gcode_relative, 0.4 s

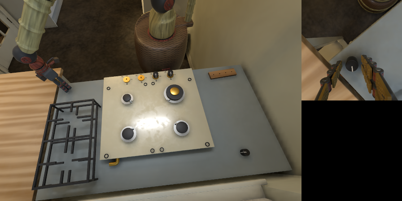R 240 -679 31, 0 0 -100, 66 75 0, 50. Base. Camera 781 -193 747, -42 5 -91, 18 98 -4

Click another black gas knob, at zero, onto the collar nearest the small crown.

G91 G1 X0.1 Y0.3 Z-0.5 A0.0 B0.0 C0.0 S21.4
